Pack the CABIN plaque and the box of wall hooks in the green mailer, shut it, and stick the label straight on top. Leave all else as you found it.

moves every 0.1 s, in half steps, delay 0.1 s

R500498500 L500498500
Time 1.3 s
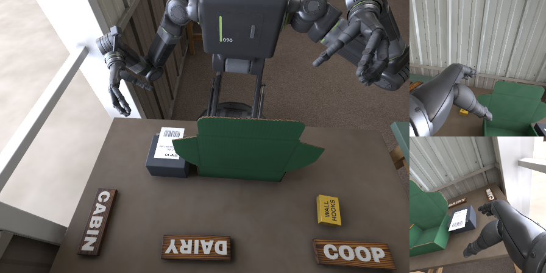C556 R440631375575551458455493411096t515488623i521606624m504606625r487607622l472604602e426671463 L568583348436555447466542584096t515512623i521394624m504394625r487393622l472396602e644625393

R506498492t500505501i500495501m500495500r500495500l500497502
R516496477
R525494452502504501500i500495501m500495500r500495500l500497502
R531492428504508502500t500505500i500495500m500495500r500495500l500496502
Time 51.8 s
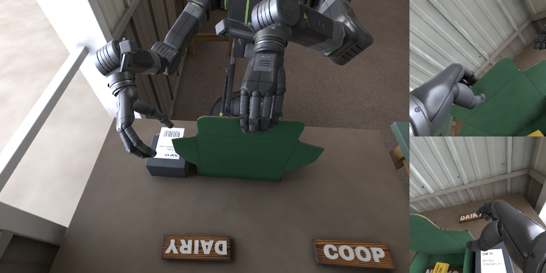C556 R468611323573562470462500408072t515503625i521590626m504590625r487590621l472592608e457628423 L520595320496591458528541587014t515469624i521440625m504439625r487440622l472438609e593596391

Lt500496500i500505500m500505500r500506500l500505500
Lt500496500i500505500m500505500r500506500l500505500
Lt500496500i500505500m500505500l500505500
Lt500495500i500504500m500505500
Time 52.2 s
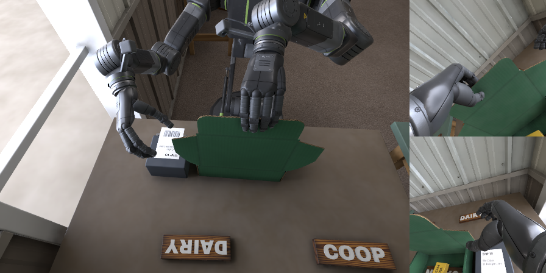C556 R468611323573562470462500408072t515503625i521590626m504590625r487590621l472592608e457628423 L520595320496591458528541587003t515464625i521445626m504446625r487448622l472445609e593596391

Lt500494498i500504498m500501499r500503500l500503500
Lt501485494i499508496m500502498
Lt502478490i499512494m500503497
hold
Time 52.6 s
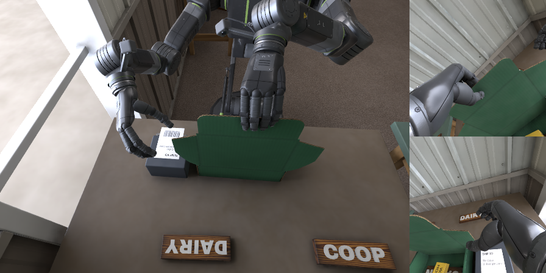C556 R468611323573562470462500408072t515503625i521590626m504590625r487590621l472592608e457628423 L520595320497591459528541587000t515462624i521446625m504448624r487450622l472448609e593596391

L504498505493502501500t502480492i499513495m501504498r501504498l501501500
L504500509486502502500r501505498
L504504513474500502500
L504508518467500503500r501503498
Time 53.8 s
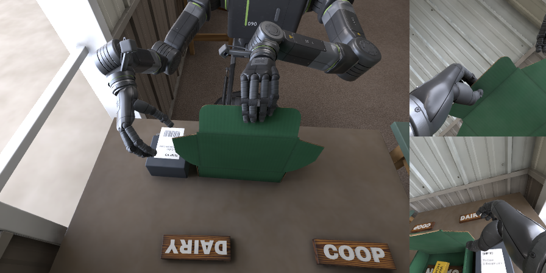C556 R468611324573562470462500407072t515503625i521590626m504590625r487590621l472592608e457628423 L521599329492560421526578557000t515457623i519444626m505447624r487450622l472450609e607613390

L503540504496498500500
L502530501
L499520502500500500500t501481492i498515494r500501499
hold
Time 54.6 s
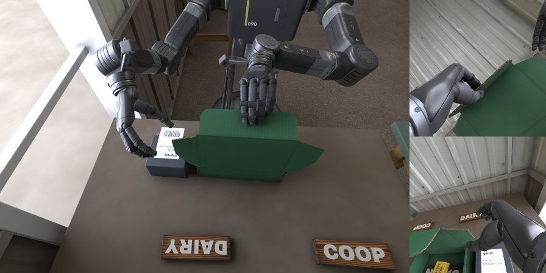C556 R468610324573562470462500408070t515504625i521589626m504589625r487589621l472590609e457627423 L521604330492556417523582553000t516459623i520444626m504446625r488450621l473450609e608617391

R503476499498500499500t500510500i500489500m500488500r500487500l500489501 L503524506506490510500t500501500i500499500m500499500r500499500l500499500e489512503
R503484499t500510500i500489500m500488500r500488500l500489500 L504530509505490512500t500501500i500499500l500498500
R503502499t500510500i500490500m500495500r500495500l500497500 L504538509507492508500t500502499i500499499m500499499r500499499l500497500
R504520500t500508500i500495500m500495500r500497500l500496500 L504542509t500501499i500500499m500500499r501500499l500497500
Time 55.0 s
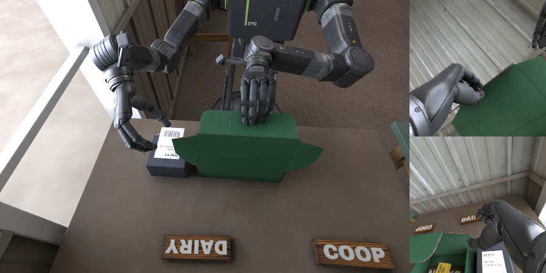C556 R468608323573561470462500408048t515514625i521577626m504577625r487577621l473579609e457626422 L521607332492556417515583554009t516464624i520439627m504440626r487445623l473449609e606620391

R504520500t500503500i500497500 L504542505508498502500t500503499i500496498m500499498r500497498l500494500
R503510499t500499500i500498500m500499500 L505542503509498500500t500509499i500491498m500494498r501491499l499484500
Rt500505499i500496499m500498500r500499500 L504534500510498498500t499515499i501487497m501489498r501482498l499481500
Rt500502500i500499500m501500500 Lt499517499i501487498m501490498r501483499l499483500
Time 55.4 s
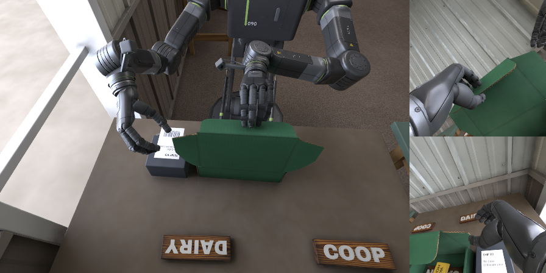C556 R468612323573561470462500408041t515518625i521573626m504575625r487575621l473577609e457628423 L521613334493558419514581557031t516474624i520429625m504428625r488435622l472435609e606623392

Ri500501500m500499500 L504496500t499509500i501491498l500489500
Rt500499500 L503476504504500500500t500501500i501495499m500499499r499497500l500494500
L501464503t500497501i501499500m500502500e496474495
L501462498i501501501m500503500e494472495
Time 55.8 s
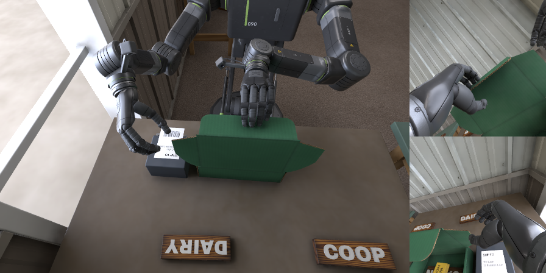C556 R468611323573561470462500408039t515519624i521574626m504574625r487575621l473577609e457628423 L522609334493560420514580559046t515482624i521419624m504421624r487424621l472423609e606621392

L503460495i500504502m500504501e494474495
L503460495502500501500i500505501e494478495
L504454509504500500500i499505501m499503501
L507454526506500501500
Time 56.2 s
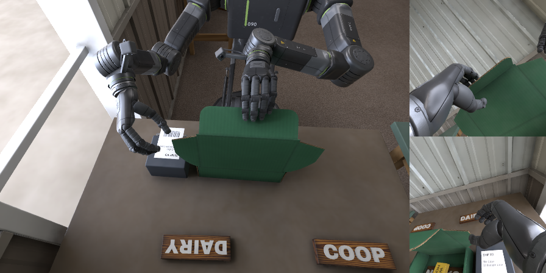C556 R468612323573561470462500408040t515519624i521574626m504574625r487575621l473577609e457628423 L522602333493561421514579560042t515481624i521424625m504424625r487425621l472423609e605616390

L519456532509500505500
L535462525513500509500
L556472504519500519500
L572484488523502525500e555508503
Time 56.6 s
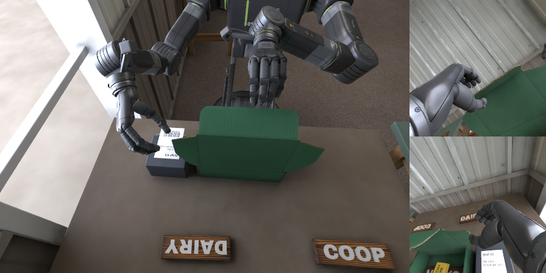C556 R468611323573561470462500408040t515519624i521574626m504574625r487575621l473577609e457628423 L528594338488568428509573567040t515481624i521426625m504425625r487425621l472423609e608613390

L579496478525502531500e562516507
L578498475526502532500
L571504476525500531500
L567508474525500531500
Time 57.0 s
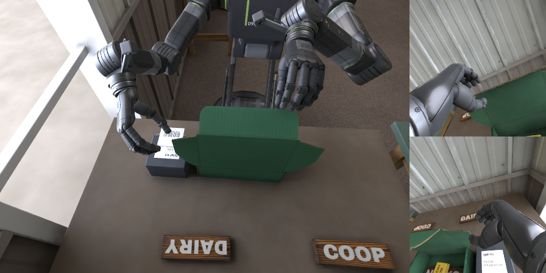C556 R469611323573561470462500407040t515519624i521574626m504574625r487575621l473577609e457628423 L543594333472576441495560580040t515481624i521426625m504425625r487425621l472423609e620617392

L564512472525502531500
L562514471525502531500
L558518471525500531500e537520515
L554522469526500532500
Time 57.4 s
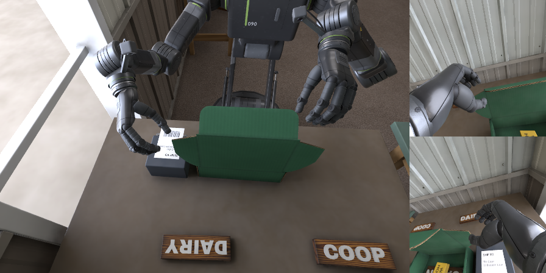C556 R468611323573561470462500408040t515519624i521574626m504574625r487575621l473577609e457628423 L554598327454577456485542589040t515481624i521426625m504425625r487425621l472423609e629623395

L552526469525502531500
L551530468525502531500
L546532468525502531500
L543534468525500531500
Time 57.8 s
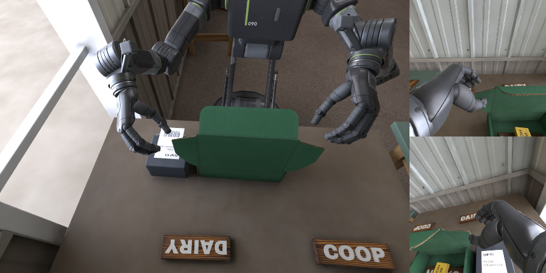C556 R469611323573561470462500408040t515519624i521574626m504574625r487575621l473577609e457628423 L564604320437572471479521596040t515481624i521426625m504425625r487425621l472423609e634627398

L540534471524500528500
L534530473521500524500
L526522480515500519500
L514514489508500511500
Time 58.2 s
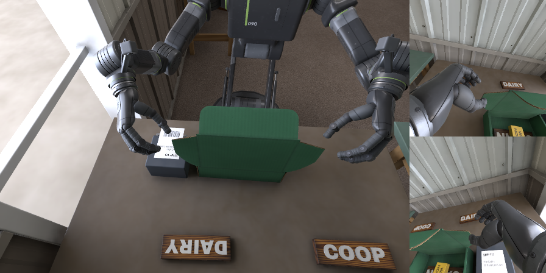C556 R469611323573561470462500408040t515519624i521574626m504574625r487575621l473577609e457628423 L570610315425563481477502597040t515481624i521426625m504425625r487425621l472423609e635631399

L506506497
L502498501501500503500
hold
L499498502500500500500
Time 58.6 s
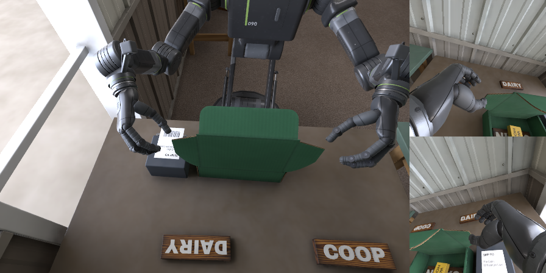C556 R469611323573561470462500408040t515519624i521574626m504574625r487575621l473577609e457628423 L571611314423561482477500597040t515481624i521426625m504425625r487425621l472423609e636631400

Rt500503500i500497500m500497500r500498500l500498500 Lt500498500i500503500m500503500r500502500l500503500
R505500503t500509500i500491500m500492500r500492500l500493500 L495500502t500492500i500508500m500509500r500508500l500509500
R512502502t500504500i500496500m500497500r500493500 L489502503t500488500i500512500m500512500r500511500l500512500
R521508502t501510498i500495499m500498499r500493500l500493500 L481508506t500498500i500501500m500501500r500507500l500505500
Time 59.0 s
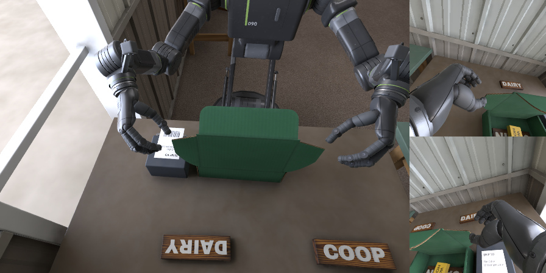C556 R470612323573561470462500408028t515525624i521568626m504568625r487569621l473571610e458628423 L570612314423561482477500597027t515475624i521432625m504433626r487431621l472431609e635632400

R528510503t500501500i500497500m500498500r500499500l500499500 L474512507498500499500t501491498i500505499m501502499r500506500l500504500
R532514503t500503500i500495500m500495500r500496500l500495500 L469514507t500498500i500503500m500503500r500502500
R532512503r500496500 L469514507t500495499i500504499m500503499r500502500
R530512502t500503500i500497500m500495500 L471512508t501490497i500506498m500504499
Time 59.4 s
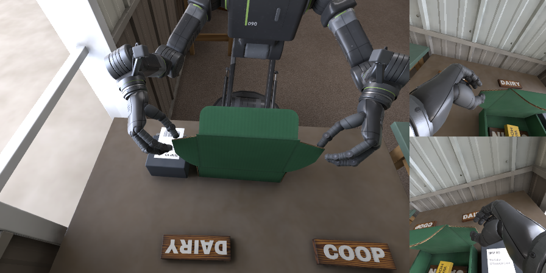C556 R476615323573561470462500408021t515528624i521564625m504565625r487565621l473567610e460632423 L564615315423562482477500597018t515470624i521437625m504436625r487436621l472435609e632634400

R528512503t500506499i500496499m500498500 L471510508t500501500i500499500m501500500
R523508503t502519494i499489497m500495498 L477508506498500499500t500495499i500503500m500502500
R514504503t500499500i500499500m500499500 L484506505t499505502i500497502m500500501
R508500502t500507498i500496499m500497499 Lt500499500i500501500m500501500
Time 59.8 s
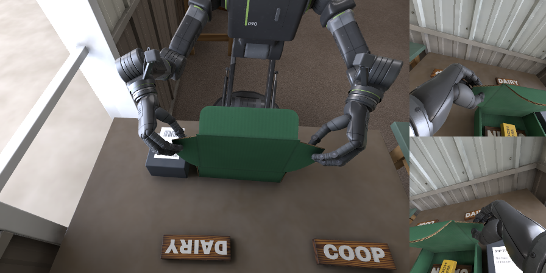C556 R480617323573561470462500408004t516540621i521556624m504561624r488563621l473565610e462635424 L559617316424562482477501597012t516465623i521439625m504437625r487437621l472435609e630635399

Rt499491503i500506501m500502501 L498500504t501490497i500504498m500503499
R501498503i500504501 Lt500502501i501500500m500501500
Li500498501
Rt500500501i500500501m500498501r500498500l500496500 Lt499506503i500498502m500501501r500502500l500503500
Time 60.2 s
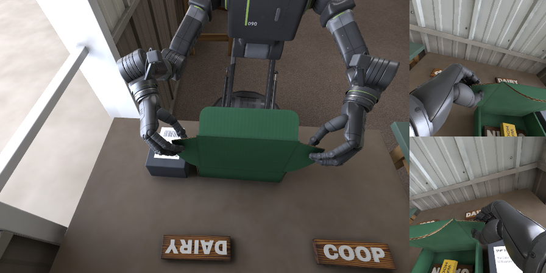C556 R481617323573561470462500408015t515532624i521562625m504562625r488563621l473565610e462635424 L559618316424562482477501597011t516465624i521439625m504439625r487437621l472435609e630636400

Rt500504500i500496500m500496500r500495500l500494500 Lt499498501i500503501m500504501r500504500l500505500
Rt500505500i500495500m500495500 Lt500495500i500505500m500505500l500505500
Rt500505500i500494500m500494500r500495500l500494500 Lt500494500i500507500m500505500r500505500l500505500
Rt500504500i500495500m500495500r500495500l500494500 Lt500495500i500507500m500506500r500505500l500505500
